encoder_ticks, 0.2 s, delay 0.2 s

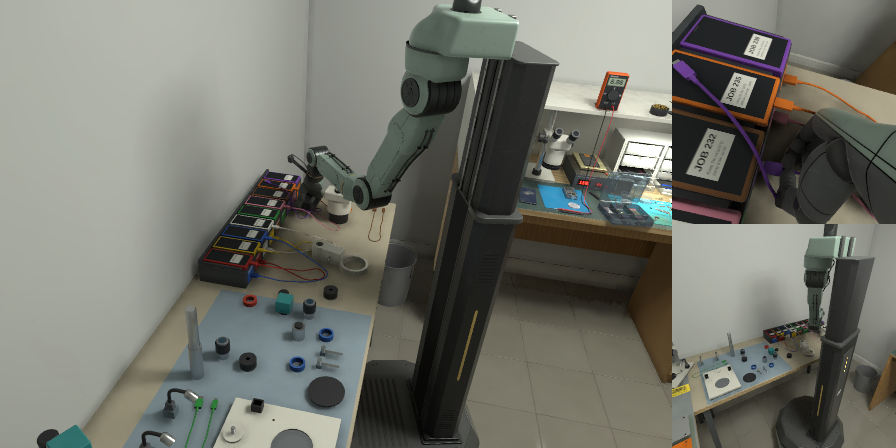R joints 64 22 71 0 -78 60, 374 -513 773, 44 30 -85, -39 -78 -48, 0, tips 19 48 127, 25 65 131, 8 54 76, -13 51 68. Torso joints 693. Base. Camera 406 1177 1745, -9 -85 -52, -100 7 6
2781,2296,2852,2050,1164,2734,0,19,48,127,25,65,131,8,54,76,-13,51,68,693,0,0,2048

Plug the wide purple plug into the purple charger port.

2778,2325,2811,2073,1153,2727,0,23,56,124,27,54,125,8,54,76,-13,51,68,693,0,0,2048
